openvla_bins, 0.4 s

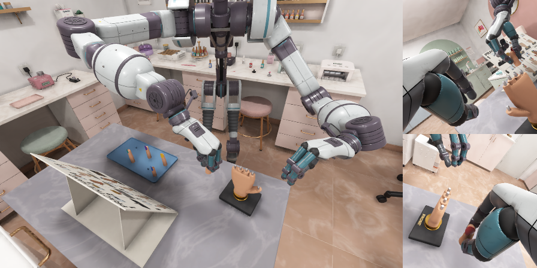R 21 100 599, 11 77 62, 70 39 -60, 5, tips 21 41 153, 24 77 155, 9 56 79. L 264 125 546, -57 78 26, 71 30 64, 11, tips 22 -42 153, 30 -73 155, 6 -73 155. Base. Camera 646, -6 -78 -62

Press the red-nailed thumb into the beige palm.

164 124 115 129 175 164 0 128 128 128 128 128 128 128 128 128 128 128 128 128 128 128 23 128 128 128 128 128 128 128 128 128 128 128 128
